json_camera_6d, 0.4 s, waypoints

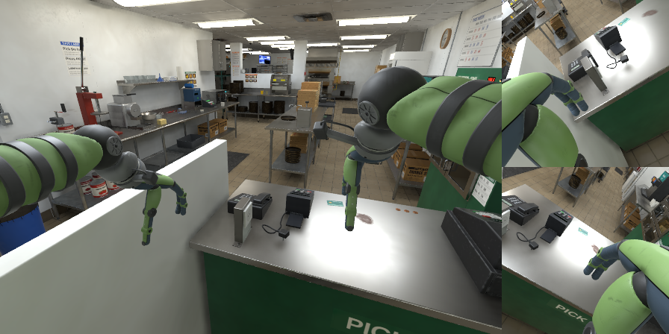R 203 80 487, 0 92 39, 35 -36 86, 118, tips 15 -28 141, 23 110 144, 6 110 144. L -210 138 579, 0 92 38, -35 36 -86, 111, tips 15 22 143, 23 -104 144, 6 -104 144. Camera 1659, 0 -92 -39
{"right": {"position": [0.203, 0.080, 0.487], "rotation": [-0.937, -0.134, 0.322, 0.349, -0.361, 0.865], "gripper": 0.118, "thumb": [0.015, -0.028, 0.141], "index": [0.023, 0.110, 0.144], "middle": [0.006, 0.110, 0.144]}, "left": {"position": [-0.210, 0.138, 0.579], "rotation": [0.936, 0.133, -0.325, -0.351, 0.361, -0.864], "gripper": 0.111, "thumb": [0.015, 0.022, 0.143], "index": [0.023, -0.104, 0.144], "middle": [0.006, -0.104, 0.144]}}

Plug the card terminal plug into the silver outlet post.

{"right": {"position": [0.203, 0.080, 0.488], "rotation": [-0.937, -0.135, 0.322, 0.349, -0.362, 0.865], "gripper": 0.118, "thumb": [0.015, -0.028, 0.141], "index": [0.023, 0.110, 0.144], "middle": [0.006, 0.110, 0.144]}, "left": {"position": [-0.150, 0.134, 0.655], "rotation": [0.916, 0.123, -0.382, -0.400, 0.350, -0.847], "gripper": 0.078, "thumb": [0.015, 0.008, 0.143], "index": [0.023, -0.084, 0.144], "middle": [0.006, -0.084, 0.144]}}
